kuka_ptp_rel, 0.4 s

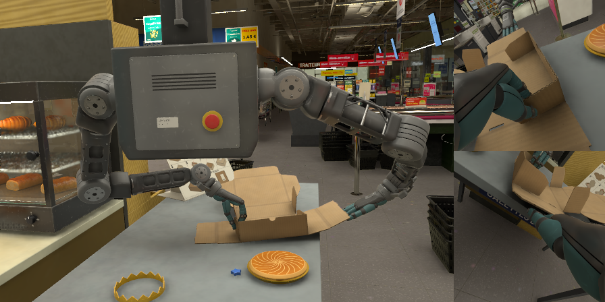R joints -6 67 -17 70 119 -69 -111, 353 -528 827, 2 6 -100, 22 97 7, 28, tips 55 104 74, 26 141 101, 4 153 102, -17 145 97. L joints 24 25 -66 105 54 -54 -18, 310 -80 859, -16 -12 -98, -18 98 -9, 0, tips 15 -41 125, 21 -53 125, 4 -53 126, -12 -52 121. Torso joints 455. Base. Camera -947 -169 1344, 98 9 -17, 8 -100 -4

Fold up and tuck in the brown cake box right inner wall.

R: PTP_REL {A1 -10.48, A2 5.25, A3 5.47, A4 11.41, A5 10.38, A6 4.10, A7 1.68}
R: GRIP(28.2)
R: SET_middle({middle_x -1.2, middle_y -0.6, middle_z 0.8})
L: PTP_REL {A1 0.04, A2 -0.03, A3 0.02, A4 0.05, A5 -0.01, A6 -0.06, A7 0.06}
